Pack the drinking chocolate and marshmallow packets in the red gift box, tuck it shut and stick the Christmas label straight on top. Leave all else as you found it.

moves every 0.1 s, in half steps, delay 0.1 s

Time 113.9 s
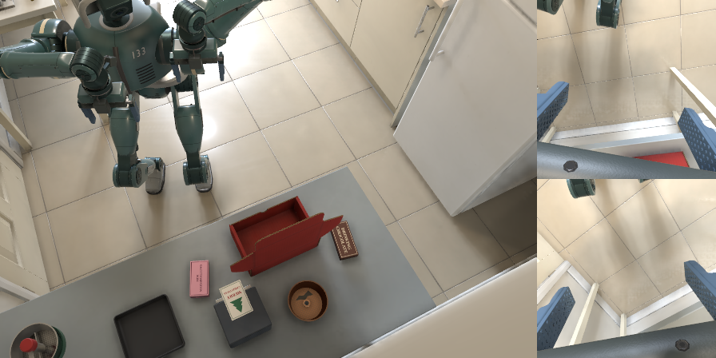C562 R394741424499600500600501507109e321700435 L451731454500600499600500506110e498694510

hold
R500496500 L500496500
R500486500e500486500 L500486500e500486500
R500472500e500470500 L500472500e500470500
R500460500e500460500 L500460500e500460500
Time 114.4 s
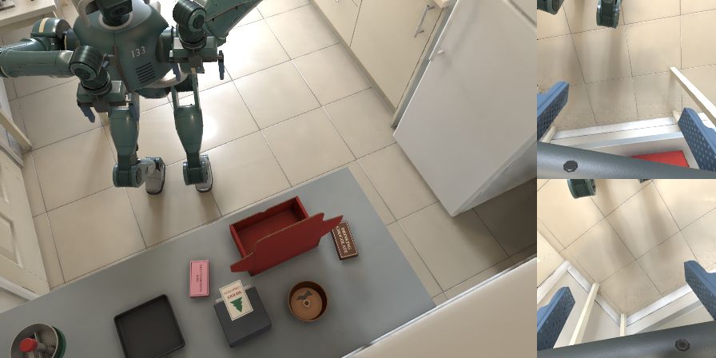C562 R394738424499600500600501507109e321699435 L451729454500600499600500506110e498693510

R500450500e502456501 L500452500e497456501
R500448500e502456501 L500448500e497454501
R500454500e500456500 L500454500e500456500
R500458500e500456500 L500456500e500458500
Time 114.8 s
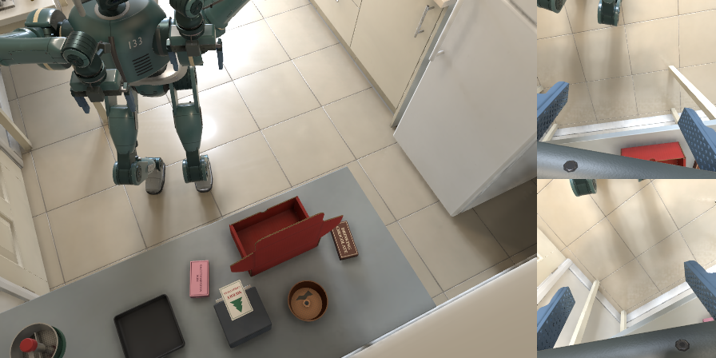C562 R394727424500600500600500507109e321687436 L451717454500600499600500506110e498681510

R500458500e500458500 L500458500e500458500
R500460500e500460500 L500460500e500460500
R500462500e500460500 L500462500e500460500
R500462500e500460500 L500462500e500460500
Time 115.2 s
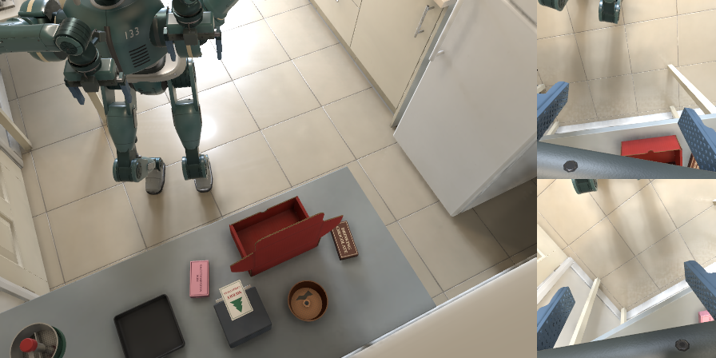C562 R394719424499600500600501507109e321680436 L451709454500600499600500506110e498675510

R500462500e500460500 L500462500e500460500
R500460500e500460500 L500460500e500460500
R500462500e500460500 L500460500e501460498
R500470500e498462496 L500470500e503462499
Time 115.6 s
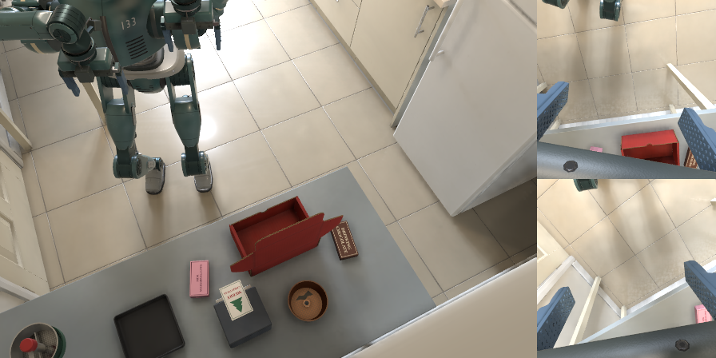C562 R394710424499600500600501507109e321671436 L451701454500600499600500506110e498666510

R500482500e498474496 L500484500e504474500
hold
hold
hold
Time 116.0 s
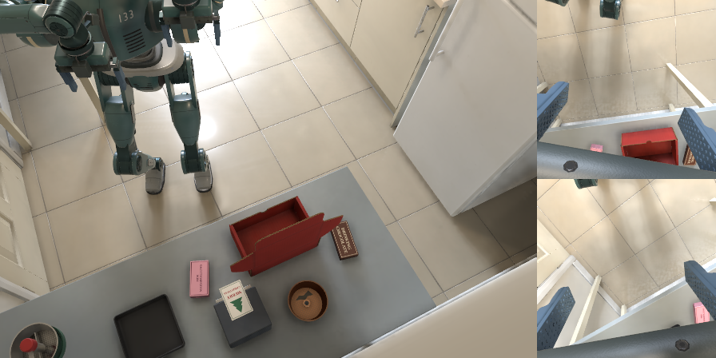C562 R394707424499600500600501507109e321666435 L451698454500600499600500506110e498660510

R500498500
hold
B501501501
B504505505
B509510511
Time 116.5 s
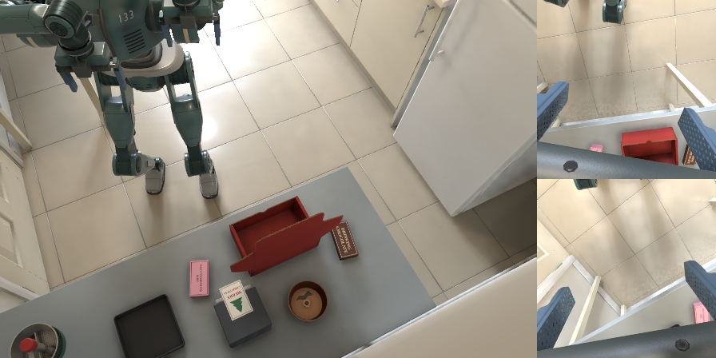C562 R395707424500600500600500507109e322666434 L452697454500600499600500506110e499660510

B514516517
B519521521
B523526525
B526530530
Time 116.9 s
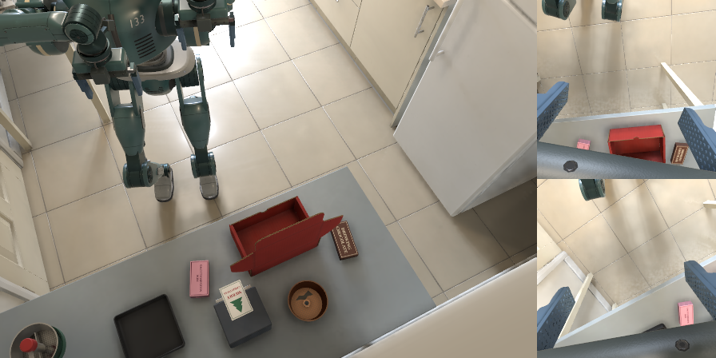C562 R407707419500600500599500512109e331666427 L462698451500600499599500511110e505660510

B528533534
B530535536
B531536537
B532537538
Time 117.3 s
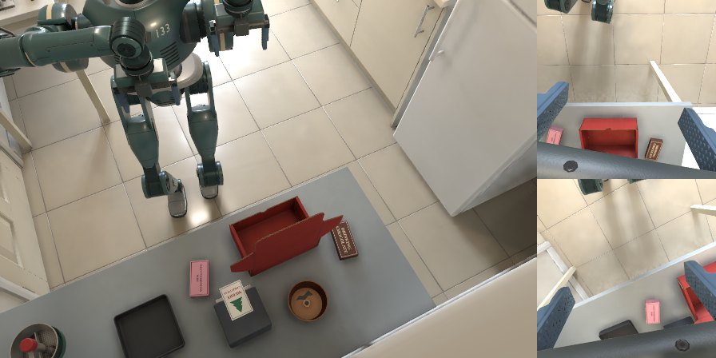C562 R435707409499600500597501524109e362666407 L487698448500600499597500523110e523660511

B532538538
B531537537
B529535535
B528532533
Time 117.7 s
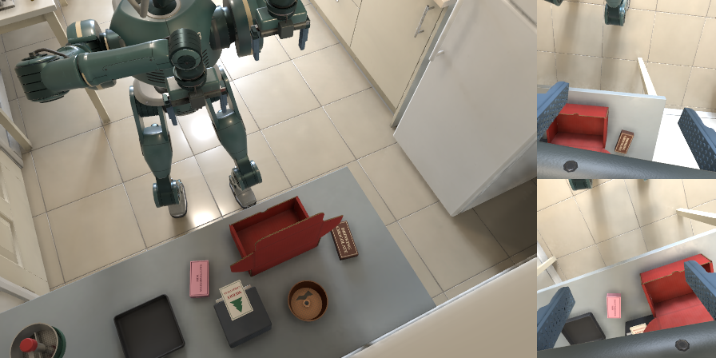C562 R464707403499600500594501535109e391666393 L510698448500600499594500534110e540660515

B525528529
B521524525
B517520521
B513515516
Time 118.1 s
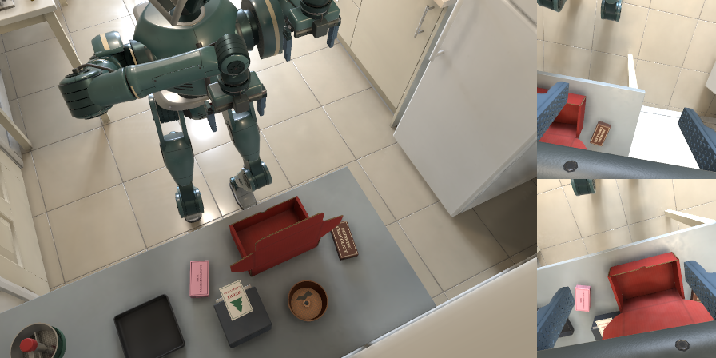C562 R482707401499600500591501541109e408666387 L525698449500600499591500540110e549660517

B509510511
hold
hold
hold
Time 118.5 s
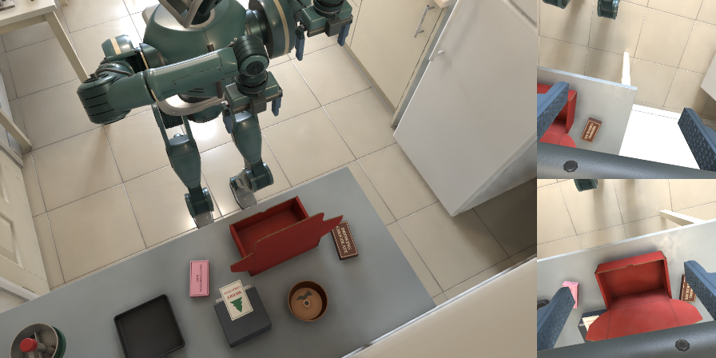C562 R489707401499600500590501544109e417666384 L530698450500600499590500543110e553660519

hold
hold
hold
hold
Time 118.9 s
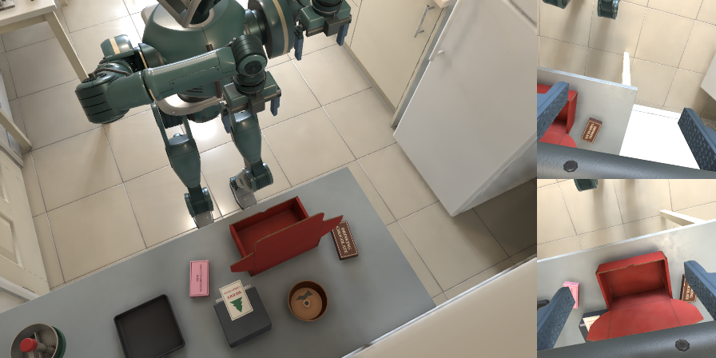C562 R488707401500600500590501544109e417666384 L530698450500600499590500543110e553660519

E499500
E486506
E458517
E425529
E401539
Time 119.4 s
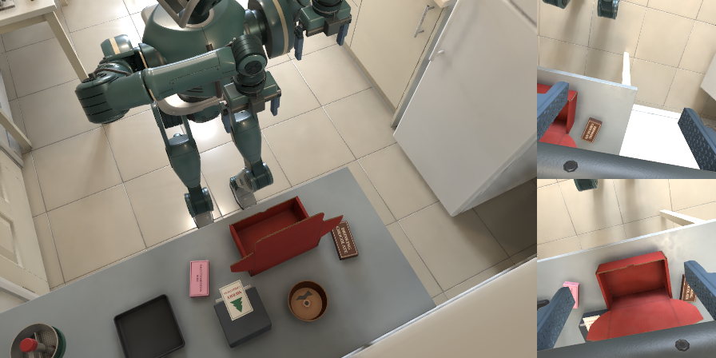C562 R488707401499600500590501544109e417666384 L530698450500600499590500543110e553660519

E396541
E412535
E443522
hold
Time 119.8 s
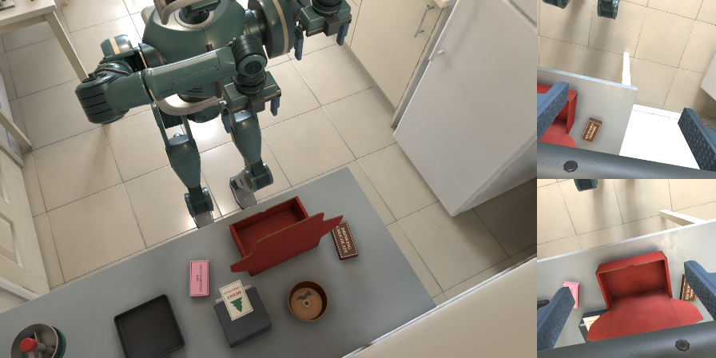C562 R488707401499600500590501544109e417666384 L530698450500600499590500543110e553660519

hold
hold
hold
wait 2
R483532472498504499466 L519528495496486500469
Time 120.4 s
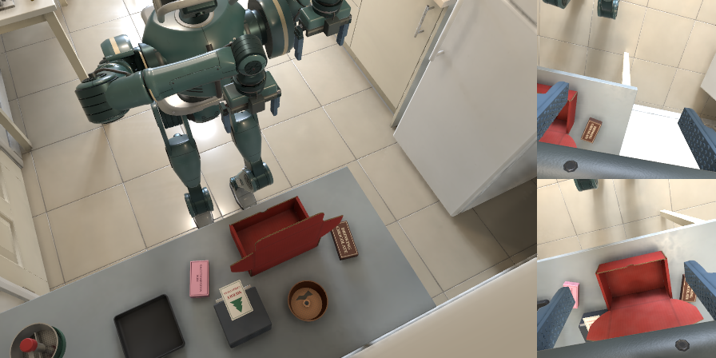C562 R488707401499600500590501544109e417666384 L530698450500600499590500543110e553660519

R469564443498510499500 L542554491491470501500
R462578431498512499500 L554564493490464503500
R462578431496510499500 L560560500488466504500
R462576433496510500500e452536475 L565554509486466503500
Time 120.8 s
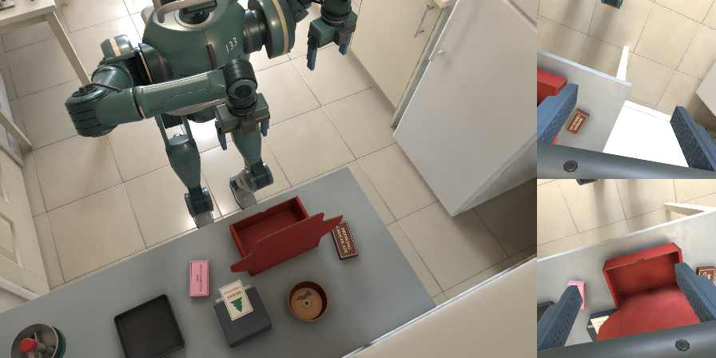C562 R483718391500600499592500538088e410672378 L538707448500600494581504558089e558667522

R462576433497510501500e455534478 L567548509483468504500
R462576433497510501500e456536481 L566542502481470505500
R462578433496512499500 L561536492477474504500e540618514
R462576433496512499500 L550520481476478501500e526592506
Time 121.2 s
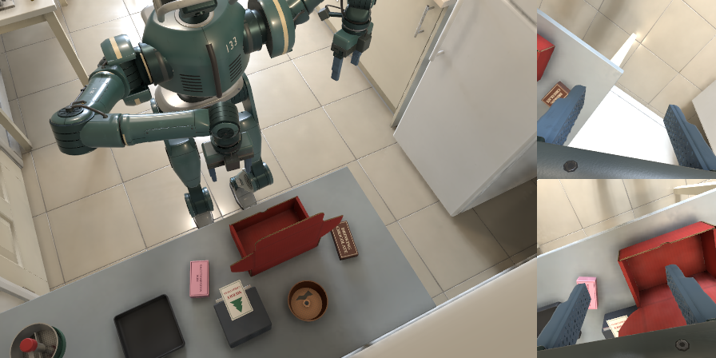C562 R475734377500600496595501531075e400680373 L552717449498598481565516574079e568688529

R462576433496510499500 L541504477475484499500e506552513
R462574433496510500500 L534500479472490500500e479512537
R462574433496510500500 L531504480471496502500e464492553
R462576433496510499500 L531524476470500505500e459490555
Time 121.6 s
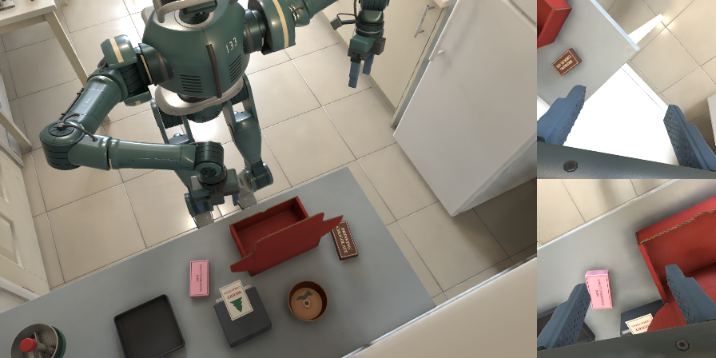C562 R467751362500600494597501523075e392689370 L561720445500592462555532577079e569701533

R462576432496512499500 L528544468470506512500
R462574432496512500500 L520564461469510514500
R464574434496510500500 L511576455471512514500
R462578433496510499500 L500584451469512514500
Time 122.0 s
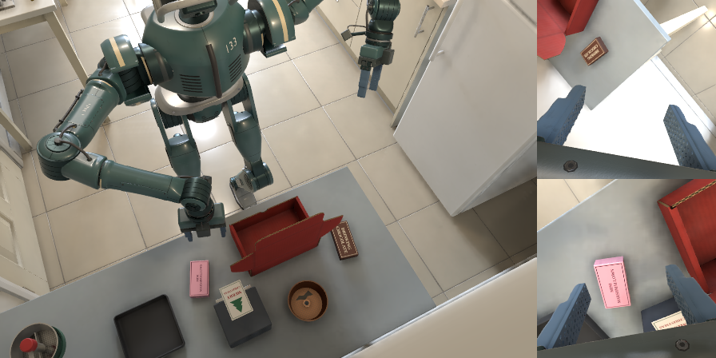C562 R459767347500600491599501515075e387698368 L567728438492581442555552565079e562700542

R465570437498510499500 L492584445470512512500
R477542461498506499500 L486578437475514509500
R492514486 L484574425479514509500
L483566418484516502500
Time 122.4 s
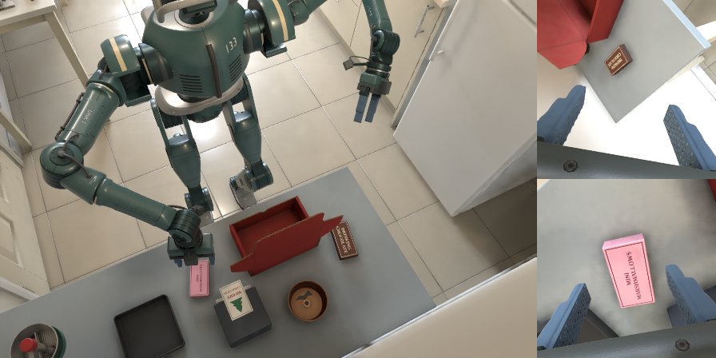C562 R451781335500599490600501508075e385705367 L566745425478566428555569547079e566704539

L480562415491518496500
L481558411497520492500
L486558411501522486500
L489556412505522481500
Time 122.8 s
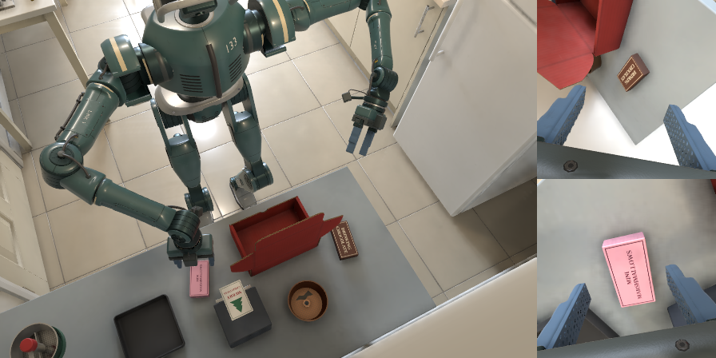C562 R451782335500599489600501509075e384705367 L562760404468560427562571532079e578718516

L491552415511520477500
L489544418515516474500
L489536425518514471500e505522390
L487528435519512469500
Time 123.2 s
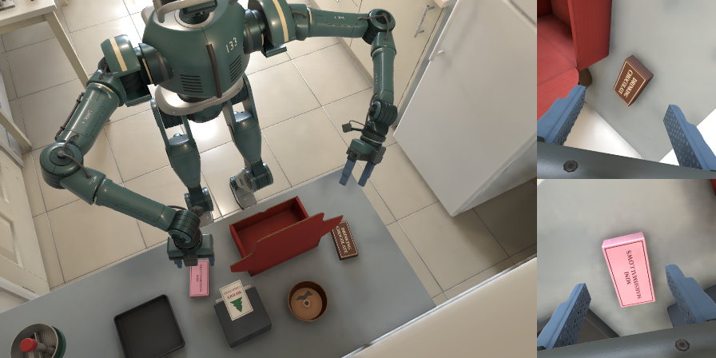C562 R452782335500599489600501509075e384705367 L560770388469570436576559527079e581727498

L486522443519510469500
L483520455516508470500
L482518463514508469500
L482516474513506467500
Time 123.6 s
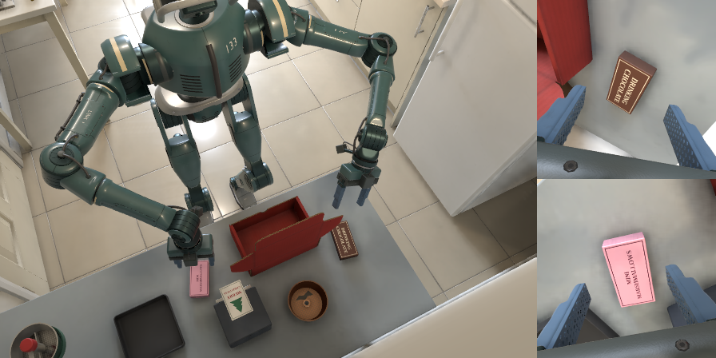C562 R452782335500599489600501509075e384705367 L556776375482584449589536527079e580728478

L484516481513506467500
L490516487511508466500
L497512492509508467500
L499506497505504481500
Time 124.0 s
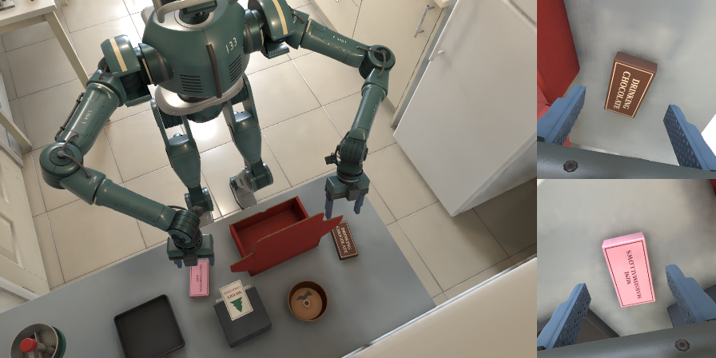C562 R452782335500599489600501509075e384705367 L553779370502590457597509524079e576727465

hold
hold
R504528480500502500500 L503532488
R505554461 L504562478500498500500
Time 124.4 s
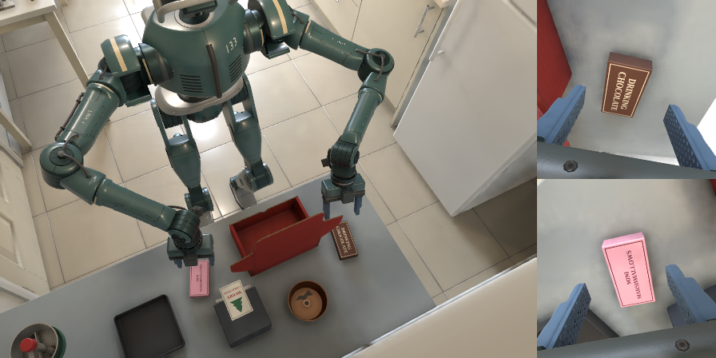C562 R452782334500599489600500508075e386707367 L553780370509591459597501523079e575728462

R503566465 L504572474
R502560479500500500497e521526495 L505558476498500499497
R501548492e519516497 L505542483
R501536498498500499497e510516497 L504528489500500500497
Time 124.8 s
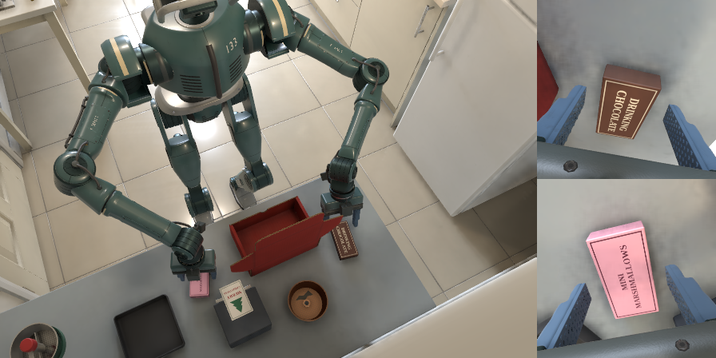C562 R452795328500599490600501507072e391713365 L554794364509591459597500523076e572733457

L500514494
R498506499500500500500
hold
R499500502500500500497 L500500500498500499497
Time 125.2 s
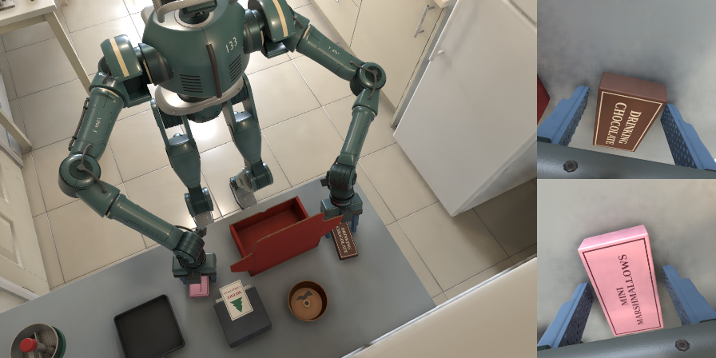C562 R452799328500599490600501507069e391714365 L555797363509591460597501523073e571734456

hold
R500500500500500500497 L500500500500500500497
hold
R500500500500500500497 L500498500500500500497
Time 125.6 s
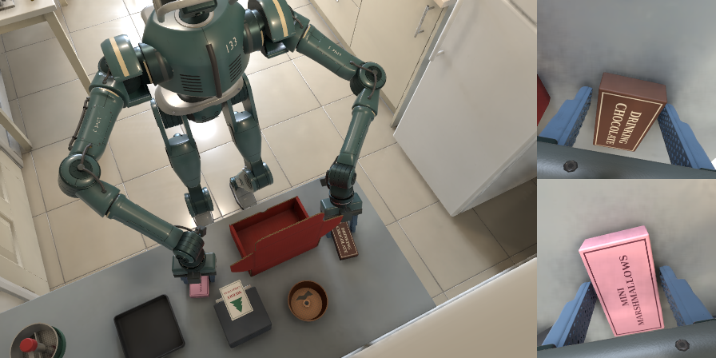C562 R452799328500599489600501507063e391714365 L555797363509591459597500523067e571734457

hold
R500500500500500500497 L500500500500500500497
hold
R500500500500500500497 L500500500500500500497
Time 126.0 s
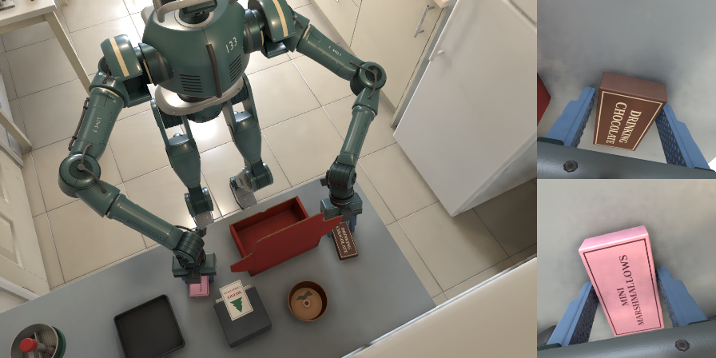C562 R452799328500599489600501507057e391714365 L555797363509591459597500523061e571734457

L500500500
R500500500500500500497 L500500500500500500497
hold
R500500500500500500497 L500500500500500500497
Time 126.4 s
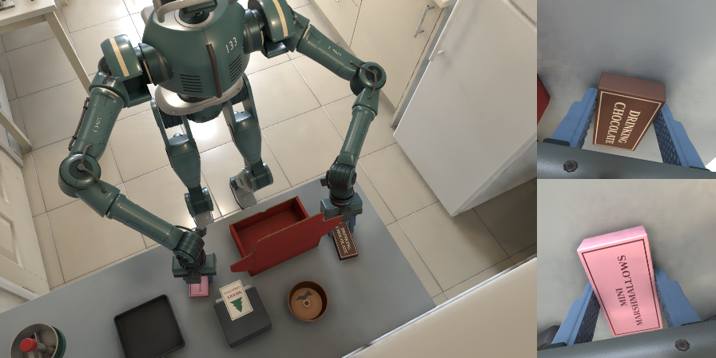C562 R452799328500599489600501507051e391714365 L555797363509591459597500523055e571734457

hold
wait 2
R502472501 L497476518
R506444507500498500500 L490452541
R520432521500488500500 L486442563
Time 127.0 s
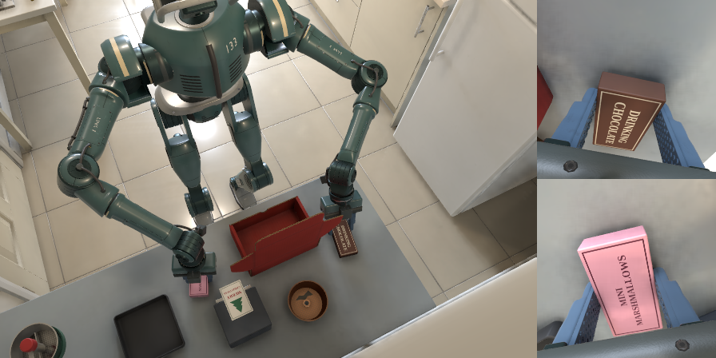C562 R453795328500599490600500508050e390713366 L554794366510591459597500523055e572733458

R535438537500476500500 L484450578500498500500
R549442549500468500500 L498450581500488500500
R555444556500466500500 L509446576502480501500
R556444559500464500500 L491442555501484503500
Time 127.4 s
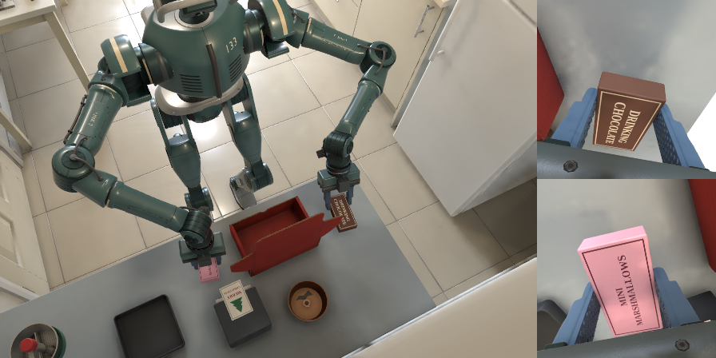C562 R461782337502599489597500526050e390707366 L553782382512591460596500529055e578728470

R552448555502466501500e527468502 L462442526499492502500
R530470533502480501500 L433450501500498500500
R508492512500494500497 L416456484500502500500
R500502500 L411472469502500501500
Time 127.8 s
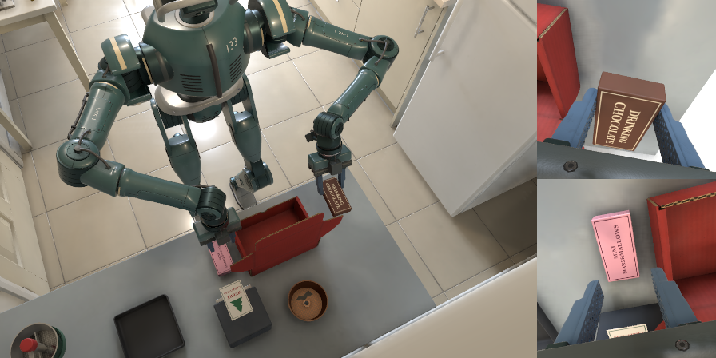C562 R469773346504599490590501544049e395701366 L543771387513591460594501534055e579724472

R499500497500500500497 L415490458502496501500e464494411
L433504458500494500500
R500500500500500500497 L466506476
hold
